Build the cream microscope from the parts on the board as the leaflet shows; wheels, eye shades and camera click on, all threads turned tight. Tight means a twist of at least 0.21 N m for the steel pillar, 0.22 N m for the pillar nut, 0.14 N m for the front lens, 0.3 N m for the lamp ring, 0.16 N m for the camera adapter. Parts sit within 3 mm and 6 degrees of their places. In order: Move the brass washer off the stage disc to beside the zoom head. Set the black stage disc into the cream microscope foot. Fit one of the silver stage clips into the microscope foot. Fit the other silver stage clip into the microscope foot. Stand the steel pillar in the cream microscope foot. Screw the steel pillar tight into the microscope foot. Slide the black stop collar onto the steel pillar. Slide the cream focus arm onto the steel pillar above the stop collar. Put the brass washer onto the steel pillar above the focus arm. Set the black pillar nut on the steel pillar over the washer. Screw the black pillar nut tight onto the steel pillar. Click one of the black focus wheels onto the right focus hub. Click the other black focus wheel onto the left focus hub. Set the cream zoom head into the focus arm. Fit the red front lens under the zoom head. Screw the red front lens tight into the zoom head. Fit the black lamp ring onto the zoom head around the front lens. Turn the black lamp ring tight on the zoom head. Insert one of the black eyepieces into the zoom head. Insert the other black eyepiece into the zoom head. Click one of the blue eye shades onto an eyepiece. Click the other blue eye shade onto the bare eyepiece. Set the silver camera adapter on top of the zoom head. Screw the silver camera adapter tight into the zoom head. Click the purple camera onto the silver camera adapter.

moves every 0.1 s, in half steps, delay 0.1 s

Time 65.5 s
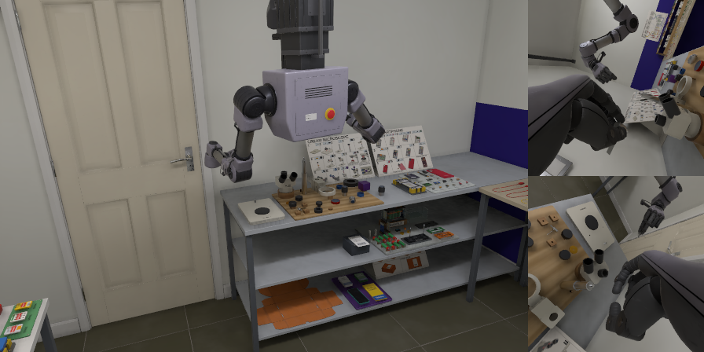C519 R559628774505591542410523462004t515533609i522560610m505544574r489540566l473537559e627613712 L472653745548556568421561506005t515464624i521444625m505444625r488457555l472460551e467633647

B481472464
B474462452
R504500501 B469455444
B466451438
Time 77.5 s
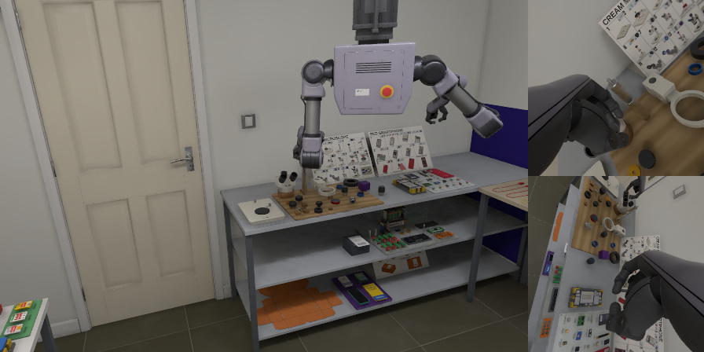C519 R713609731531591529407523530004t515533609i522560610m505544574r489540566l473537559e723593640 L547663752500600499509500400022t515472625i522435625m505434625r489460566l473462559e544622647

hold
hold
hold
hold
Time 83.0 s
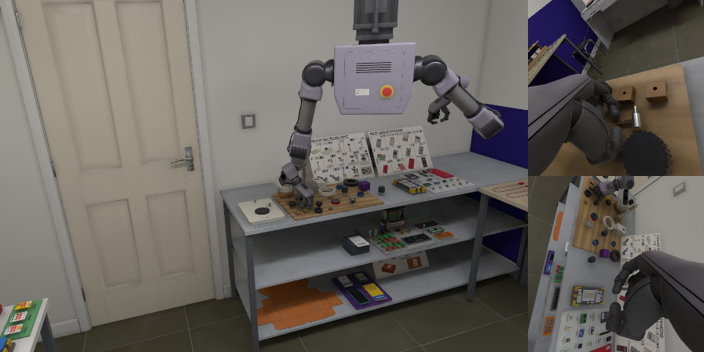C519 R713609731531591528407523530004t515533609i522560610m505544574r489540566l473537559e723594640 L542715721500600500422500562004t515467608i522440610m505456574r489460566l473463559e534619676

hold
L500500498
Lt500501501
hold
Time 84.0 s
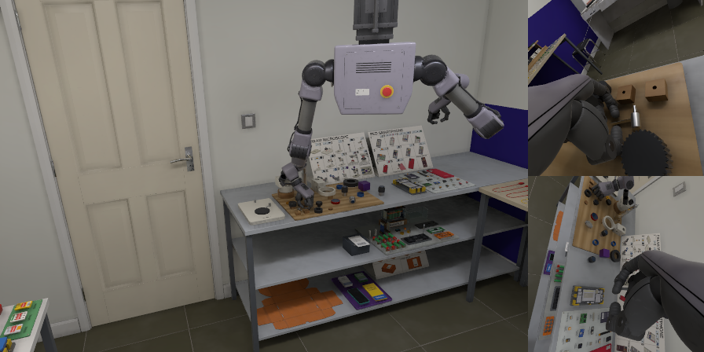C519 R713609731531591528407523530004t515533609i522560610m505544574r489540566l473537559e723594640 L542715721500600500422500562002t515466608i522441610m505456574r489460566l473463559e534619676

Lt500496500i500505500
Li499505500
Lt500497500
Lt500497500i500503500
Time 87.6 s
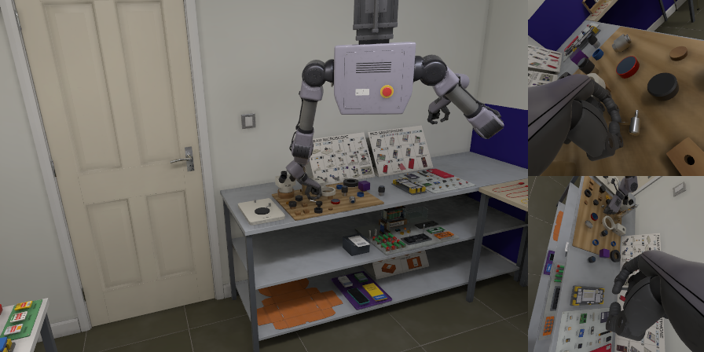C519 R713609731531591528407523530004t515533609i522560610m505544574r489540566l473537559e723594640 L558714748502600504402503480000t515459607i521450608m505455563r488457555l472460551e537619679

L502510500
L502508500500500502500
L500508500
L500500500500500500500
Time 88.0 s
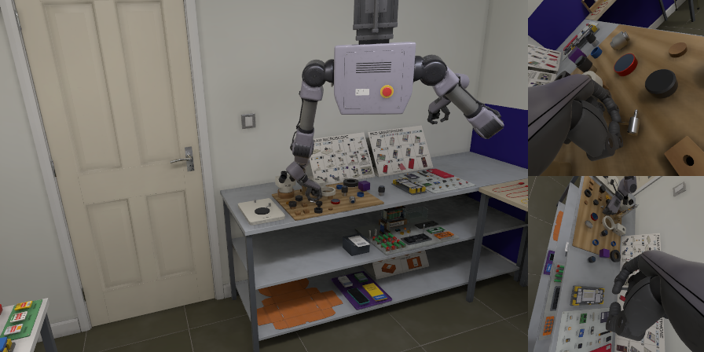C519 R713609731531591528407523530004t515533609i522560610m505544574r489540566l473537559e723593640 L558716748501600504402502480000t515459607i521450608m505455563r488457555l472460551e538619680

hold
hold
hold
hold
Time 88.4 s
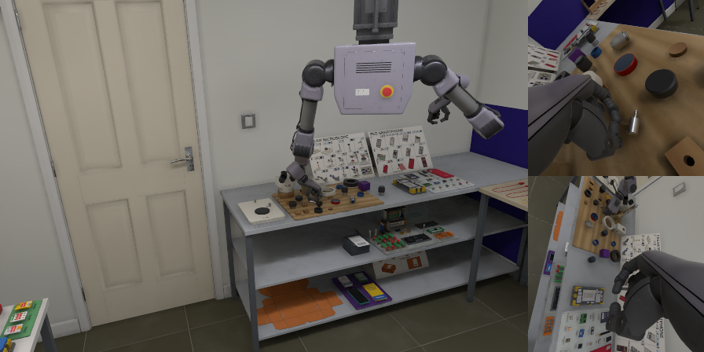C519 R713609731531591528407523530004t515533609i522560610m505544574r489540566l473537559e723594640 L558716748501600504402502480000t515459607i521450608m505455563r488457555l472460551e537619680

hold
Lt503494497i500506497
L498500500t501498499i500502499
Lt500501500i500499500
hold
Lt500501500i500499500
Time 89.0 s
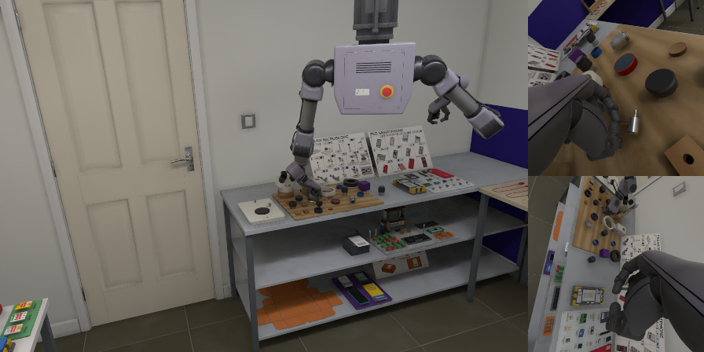C519 R713609731531591528407523530004t515533609i522560610m505544574r489540566l473537559e723593640 L558716748501600504402502480000t514460607i521449609m505455563r488457555l472460551e537619680

Lt500501500i500499500
Lt500502500i500498500
Lt501507501i501492500m500501502r500501502l500501502
Lt501510501i501489500m500501506r500501505l500501504
Lt501511502i501492501m500502507r500501505l501502505
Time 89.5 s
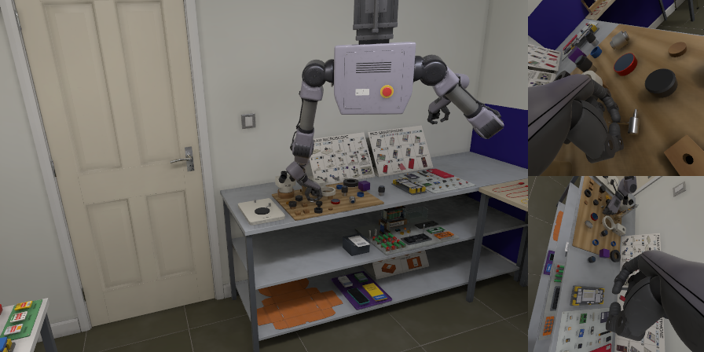C519 R713609731531591528407523530004t515533609i522560610m505544574r489540566l473537559e723594640 L558716748501600504402502480000t515464607i522444609m505456564r488458556l472461552e537619680

Lt501509501i500497501m500501507r500501505l500502505
Lt501507501m500500505r500501505l500501504
Lt500504501m500499504r500502505l500500504
Lt500500501
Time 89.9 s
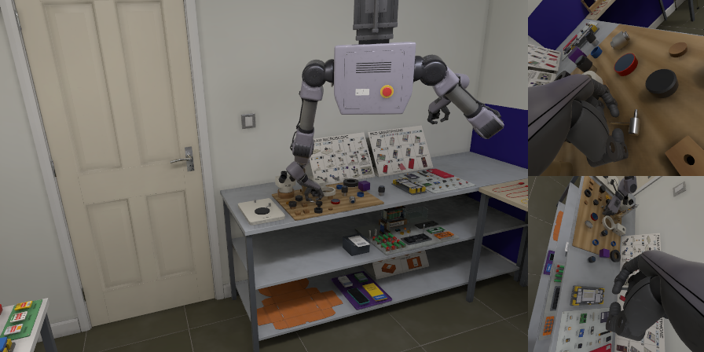C519 R713609731531591528407523530004t515533609i522560610m505544574r489540566l473537559e723594640 L558715748501600504402502480010t516473608i522439609m505457572r489459563l473463558e537619680

Lt500495499i500504498m500499500r500500501l500499500
Lt500492498i499506497m500500497r500500497l500500497
L502500500t500491497i499507496
L502488500t500493498i499505498m500500497r500500497l500500498
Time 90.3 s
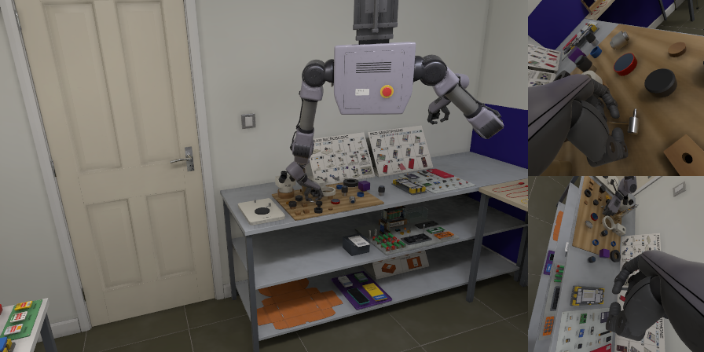C519 R713609731531591528407523530004t515533609i522560610m505544574r489540566l473537559e723594640 L558716747501600504402502480003t516468607i522443607m505456572r489460564l473462557e537619680

L500476500t499502502i500495503m500500503r500500503l500500503
L498464498
L498454498
L498456498t500502501
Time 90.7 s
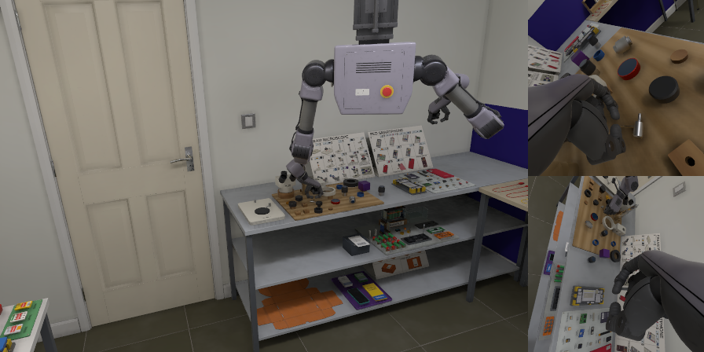C519 R713609731531591528407523530004t515533609i522560610m505544574r489540566l473537559e723593640 L558709747501600504402502480004t515467608i522440609m505456574r489460566l473462559e535620674

L500466500i500499500
L500482500
hold
hold
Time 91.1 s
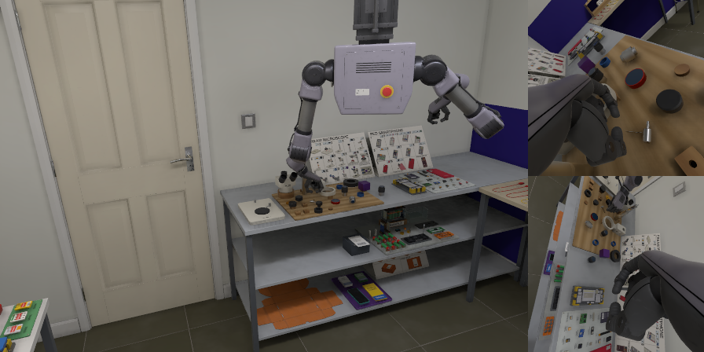C519 R713609731531591528407523530004t515533609i522560610m505544574r489540566l473537559e723593640 L558703747501600504402502480006t515468608i522439609m505456574r489460566l473462560e533620671

L500500500
L500498500
L497482504502502502500
L492460509505504503500
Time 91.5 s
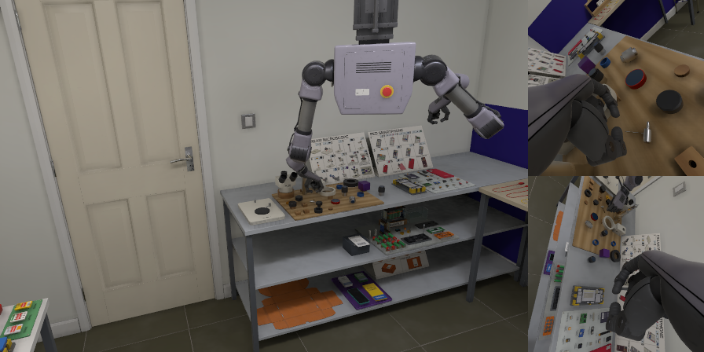C519 R713609731531591528407523530004t515533609i522560610m505544574r489540566l473537559e723594640 L557702747501600505402502480006t515468608i522439609m505456574r489460566l473462560e533620670

L487424516507508506500
L482394521511512508500
L478380526512512511500
L479376524512512511500
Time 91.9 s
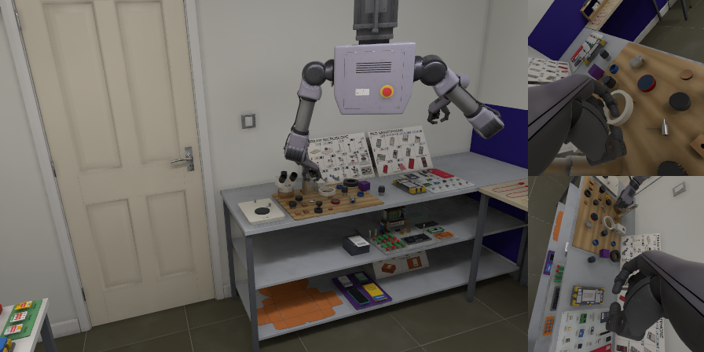C519 R713609731531591528407523530004t515533609i522560610m505544574r489540566l473537559e723593640 L553680752495599513401497488006t515468608i522439609m505456574r489460566l473462560e526619667

L478374526510514510500
L476376526511514508500
L476374526513512509500
L479376524512512511500
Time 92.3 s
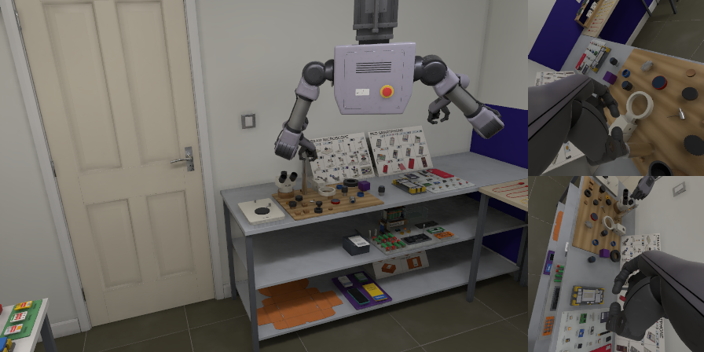C519 R713609731531591528407523530004t515533609i522560610m505544574r489540566l473537559e723593640 L548653757490597523401490497006t515468608i522439609m505456574r489460566l473462560e515614671

L478374526512514511500
L478374528510514510500
L476378526510512510500
L479382524511512508500
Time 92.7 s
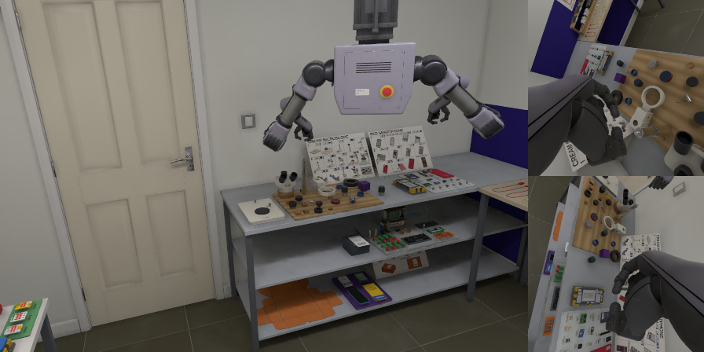C519 R713609731531591528407523530004t515533609i522560610m505544574r489540566l473537559e723593640 L543625763484593533402482505006t515468608i522439609m505456574r489460566l473462560e502605682

L482402519509510508500
L487434514507508506500
L494466507
hold
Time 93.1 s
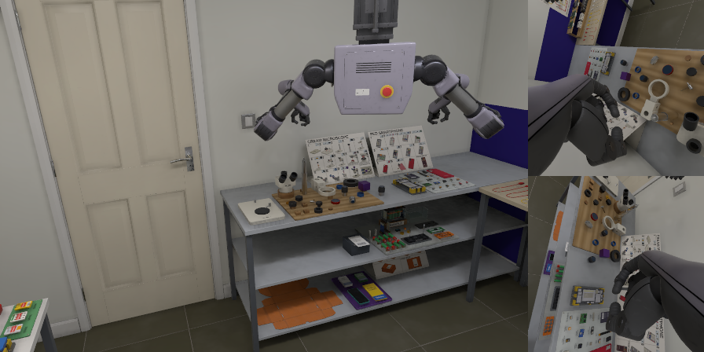C519 R713609731531591528407523530004t515533609i522560610m505544574r489540566l473537559e723593640 L540609767482590539403477510006t515468608i522439609m505456574r489460566l473462560e495596689

hold
hold
hold
B500502502
B499509511
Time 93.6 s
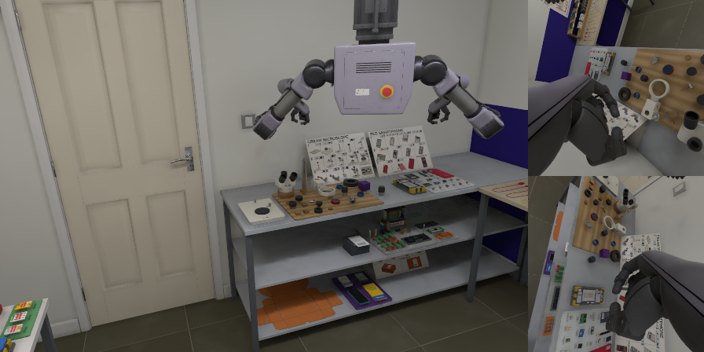C519 R713609731531591528407523530004t515533609i522560610m505544574r489540566l473537559e722593641 L540609767483591539403477510006t515468608i522439609m505456574r489460566l473462560e495596689

B497521524
L496498501 B494534539
B492544551
B490553561
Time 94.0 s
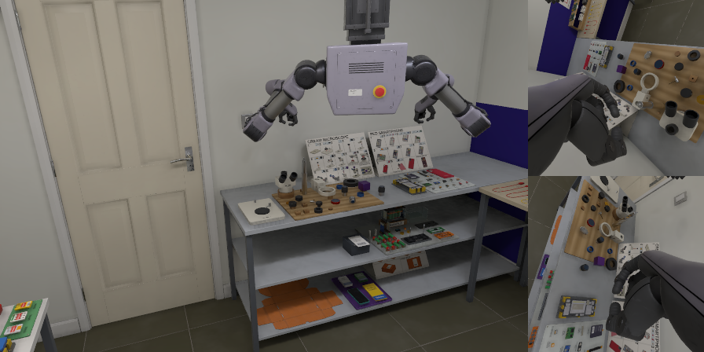C519 R688609743528591532405523519004t515533609i522560610m505544574r489540566l473537559e708593654 L512609759478591536403477499006t515468608i522439609m505456574r489460566l473462560e476596678

B488558566
B487561571
B487561572
B488559569
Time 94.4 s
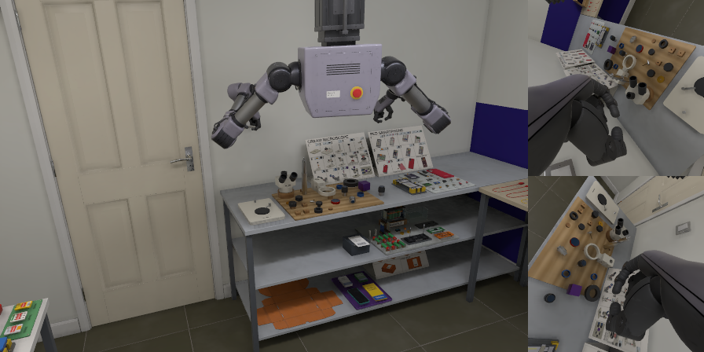C519 R637609758521591537403523499004t515533609i522560610m505544574r489540566l473537559e675594675 L462609737471591531405477479006t515468608i522439609m505456574r489460566l473462560e443596649

B489555565
B491548557
B493539546
B495529534
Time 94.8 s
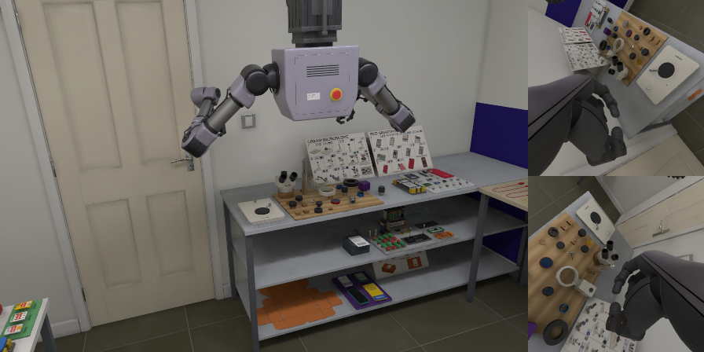C519 R593609762514591540404523482004t515533609i522560610m505544574r489540566l473537559e645594687 L424609711466591526410477462006t515468608i522439609m505456574r489460566l473462560e422596621

B497516518
hold
hold
hold
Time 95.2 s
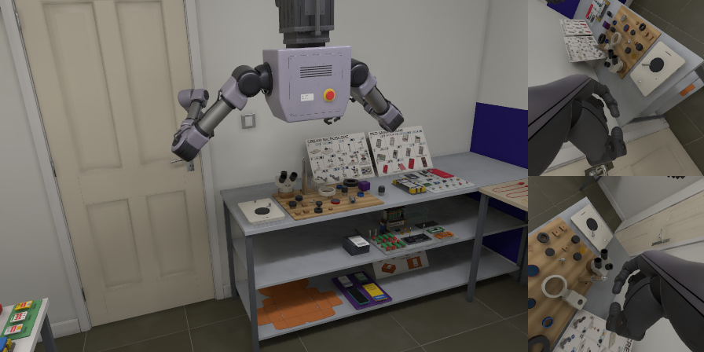C519 R585609761513591540405523479004t515533609i522560610m505544574r489540566l473537559e639594689 L418609705466591525411477459006t515468608i522439609m505456574r489460566l473462560e418596615

hold
hold
hold
R493522496498506502500
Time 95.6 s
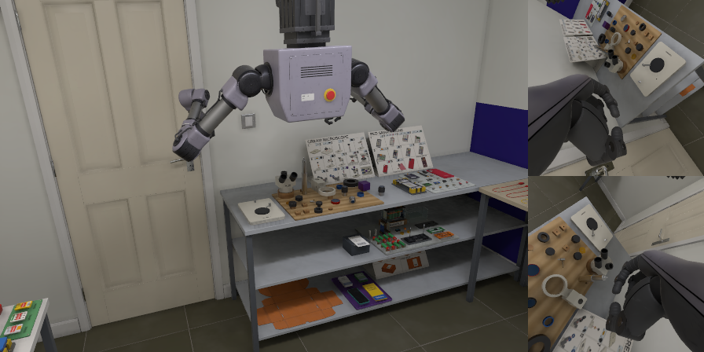C519 R586609762513591540405523479004t515533609i522560610m505544574r489540566l473537559e640594689 L418609705465591524411477459006t515468608i522439609m505456574r489460566l473462560e419596615

R485550493495516505500
R474584489492526511500
R466608485491536513500
R461624482489540512500
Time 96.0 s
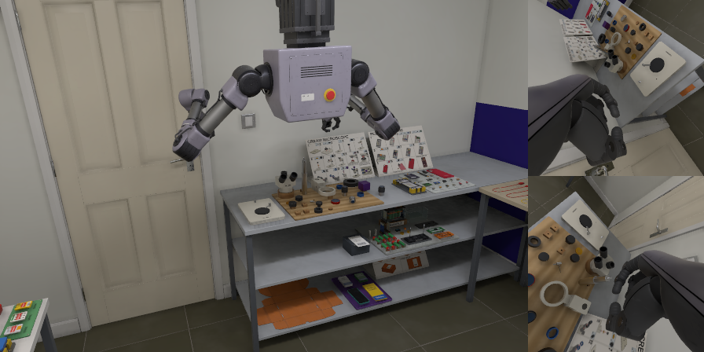C519 R580626759513594532401515496004t515533609i522560610m505544574r489540566l473537559e628606680 L418609705465591524412477459006t515468608i522439609m505456574r489460566l473462560e419596615

R461624482489540512500
R463624482489540512500
R463624482489540512500
R463626482489542512500
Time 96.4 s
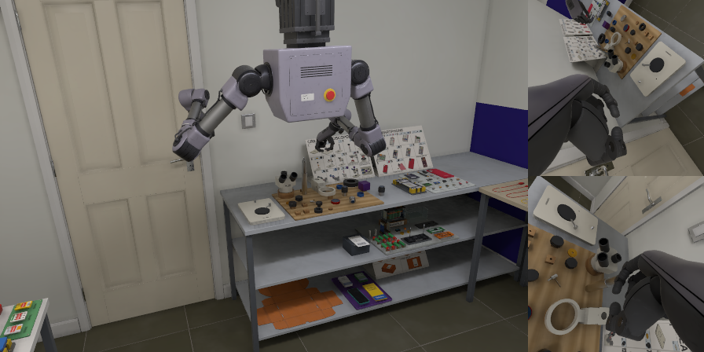C519 R572654755512597519403507525004t515533609i522560610m505544574r489540566l473537559e610618666 L418609705465591524412477459006t515468608i522439609m505456574r489460566l473462560e419596615

R463628482489542512500
R463628482491540513500
R462626484491540513500
R465624483489540512500
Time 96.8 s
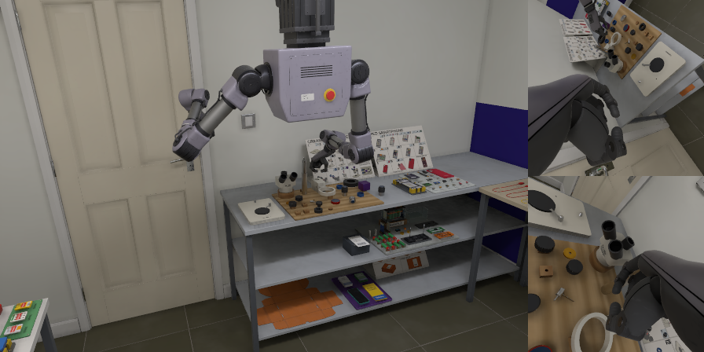C519 R564681750507599507415502553004t515533609i522560610m505544574r489540566l473537559e596622658 L418609705465591524412477459006t515468608i522439609m505456574r489460566l473462560e419596615

R465622483489540512500
R474592489494532509500
R481562492497522505500
R493530496500510502500
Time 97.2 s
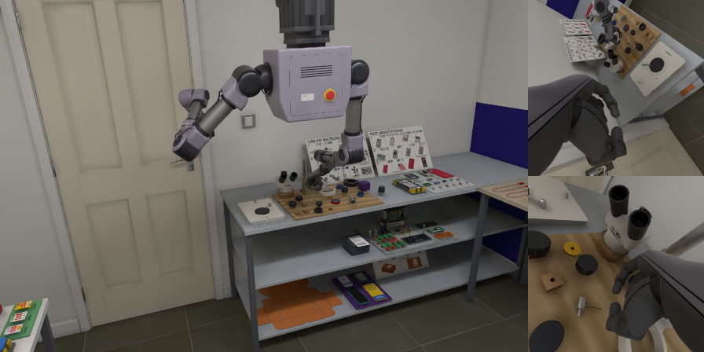C519 R558702747501600500430501571004t515533609i522560610m505544574r489540566l473537559e587622658 L418609705465591524412477459006t515468608i522439609m505456574r489460566l473462560e419596615

hold
hold
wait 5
R502500500
hold
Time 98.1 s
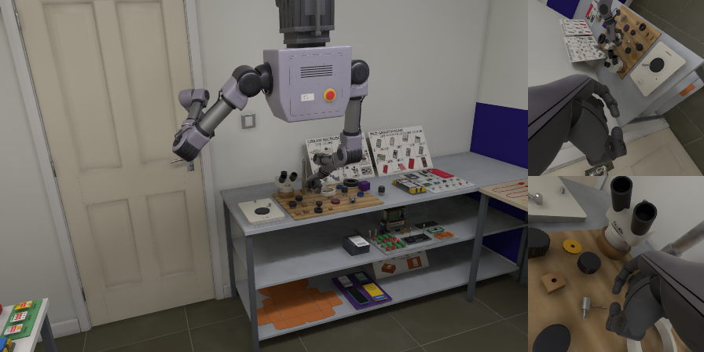C519 R557704747500600500431500572004t515533609i522560610m505544574r489540566l473537559e586622658 L418609705465591524412477459006t515468608i522439609m505456574r489460566l473462560e418596615

hold
hold
R500514500500502500500
R500528500
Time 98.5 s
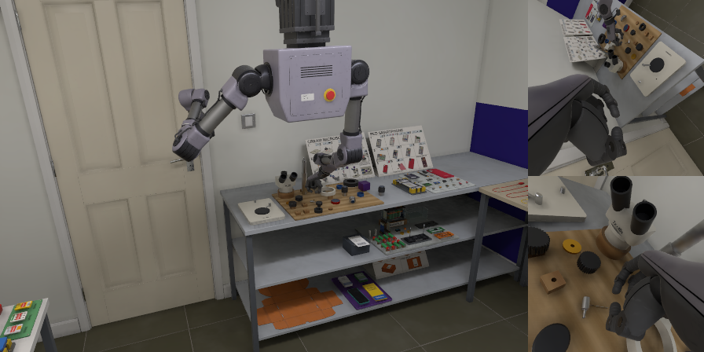C519 R558705747500600500431500572004t515533609i522560610m505544574r489540566l473537559e586622659 L418609705465591524412477459006t515468608i522439609m505456574r489460566l473462560e418596615

R498534500500502500500
R500534500
R500532498
R500526500
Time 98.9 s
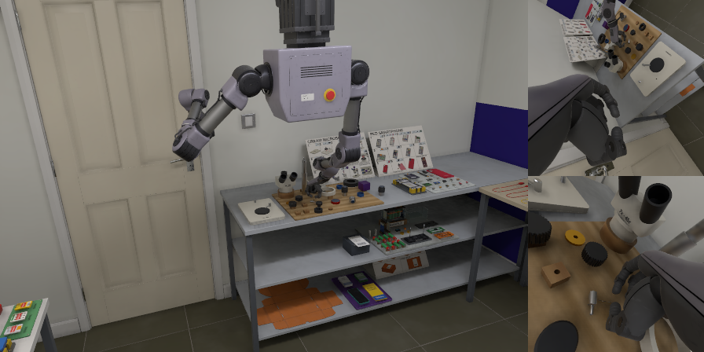C519 R558712747500600500432500573004t515533609i522560610m505544574r489540566l473537559e585622663 L418609705465591524412477459006t515468608i522439609m505456574r489460566l473462560e418596615

R500514500
hold
hold
hold
R500504500
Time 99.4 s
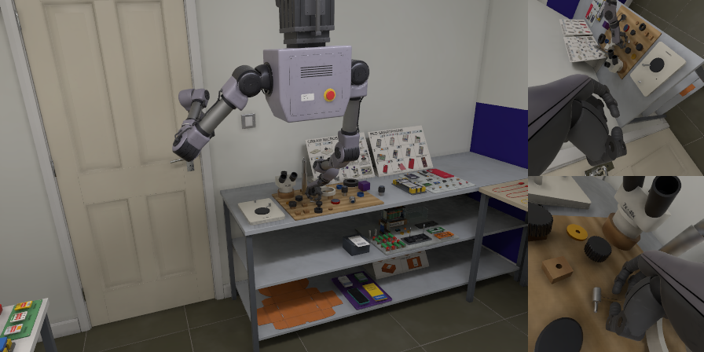C519 R558714747500600500432500573004t515533609i522560610m505544574r489540566l473537559e585622664 L418609705465591524412477459006t515468608i522439609m505456574r489460566l473462560e418596615

R500508500
R500508500
R500506500
hold
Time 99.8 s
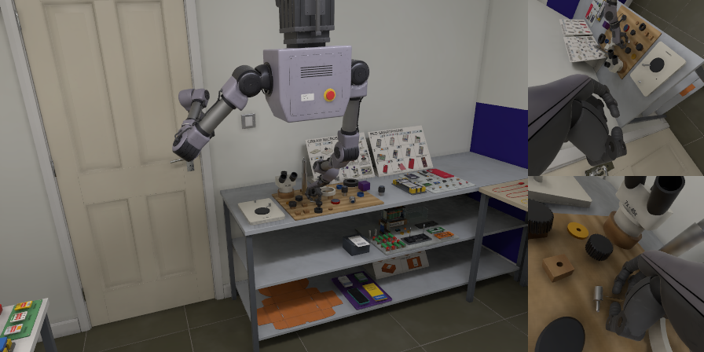C519 R558715747500600500432500573004t515533608i522560610m505544574r489540566l473537559e584621665 L418609705465591524412477459006t515468608i522439609m505456574r489460566l473462560e418596615

R500500500
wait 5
Rt501501500i500499500
R502500498t500504500i499495500
hold
Rt500504500i500495500
Rt500503500i500495500
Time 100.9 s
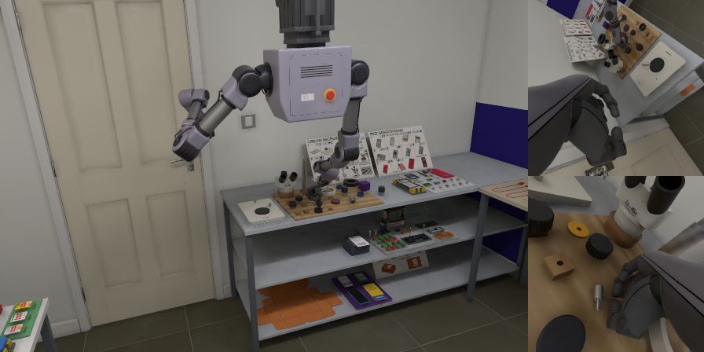C519 R558715747500600500432500573000t515536608i522556610m505544574r489540566l473537559e584622665 L418609705465591524412477459006t515468608i522439609m505456574r489460566l473462560e418596615

R500502502t500503500i499495500
Rt500503500
R500504500t500501500i500499500
R500504498t501501498i500498498r500500499
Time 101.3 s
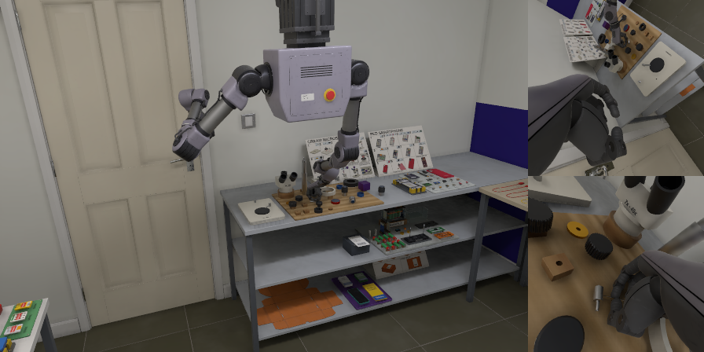C519 R558715747500600500432500573000t515539608i521551610m505544574r489540566l473537559e584621665 L418609705465591524412477459006t515468608i522439609m505456574r489460566l473462560e418596615

R500502498t501504497i500495496m500500497r500500497l500500498
Rt501507496i499493495
Rm500500497r500500497l500500497
Rm500500497r500500497
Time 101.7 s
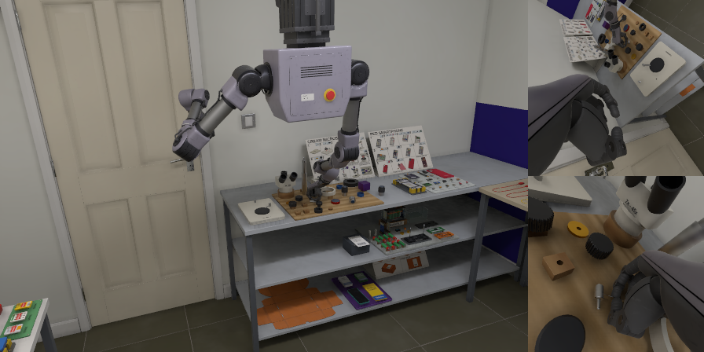C519 R558716747500600500432500573000t515539607i521550608m505544571r489540563l473537558e584621665 L418609705465591524411477459006t515468608i522439609m505456574r489460566l473462560e418596615

Rm500500497l500500498
Rm500500497r500500497l500500498
Rm500500497r500500497l500500498
Lt500502503i500496505m500500503
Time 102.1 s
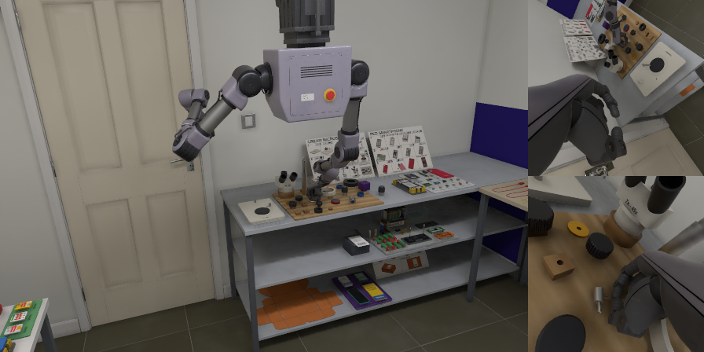C519 R558716747500600500432500573000t515540607i521550608m505544568r489540560l473537555e584621665 L418609705465591524412477459006t515468608i522439609m505456574r489460566l473462560e418596615

Ri500494497m500500497r500501497l500501498 Lt500510511i501483514m500500518
Lt499527516i503467516m500481540
Rm500500497l500501498 Lt500537512i503462509m500450546
Rt502507497m500501498r500501499 Lt501529505i502475501m500440532
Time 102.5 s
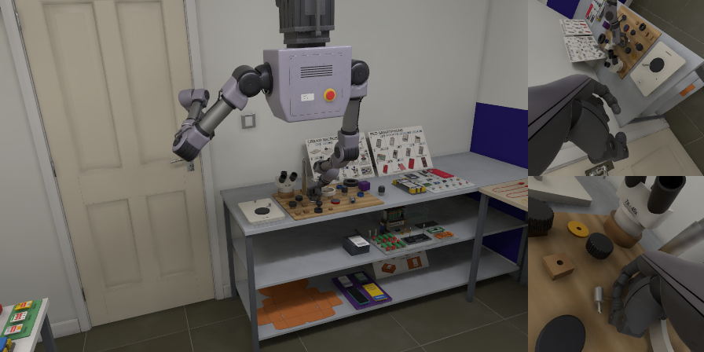C519 R558716747500600500432500573000t515540607i521550608m505544565r488541557l473538553e584621665 L418609705465591524412477459038t515485622i524414626m505450604r489460566l473462560e418596615

Lt501518499m500455511
Rr500501499l500501499 Li500496499
Lt500505499i500498500m500493499
Li500499500
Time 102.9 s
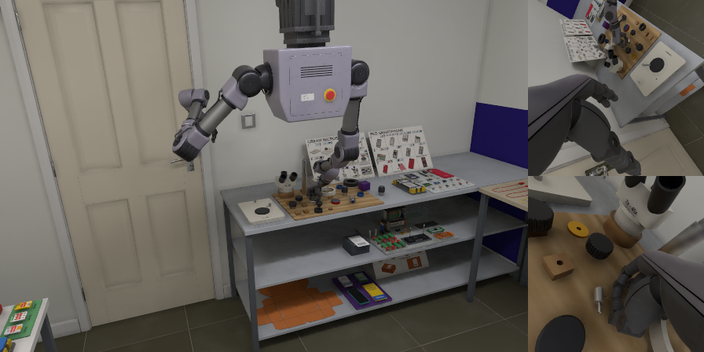C519 R558716747500600500432500573000t515540607i521550609m505545563r488542556l472539551e584621665 L418609705465591524412477459096t515510624i526395625m505395625r489460566l473462560e418596615

Li500499500m500499500
R500496500 Lt500493501i500505501m500504500
R500488500 Lt500489501i499508501m500508500
R500472500 Lt500489501i499510500m500511500
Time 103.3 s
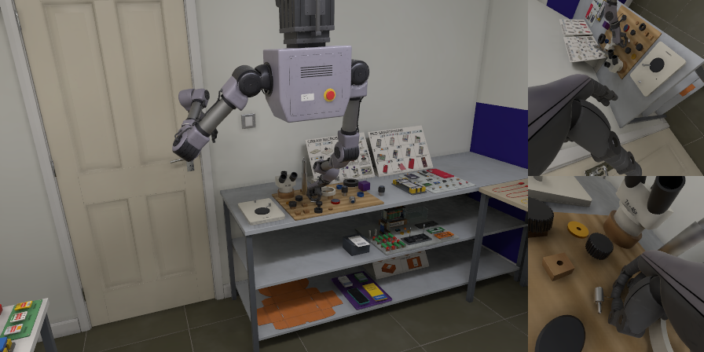C519 R558715747500600500432500573000t515540607i521550609m505545563r488543556l472539551e585622664 L418609705465591524412477459095t515508624i525399626m505396625r489460566l473462560e418596615

R498450500 Lt500491500i499506499m500511500
R492422498498498502500 L507504504501502496500t499491500m500511500
R486394499495494505500 L525514507500506488500t499490500i500504499m500511500
R480374500494492509500 L550526516503510476500t500489500i499507499m500511500
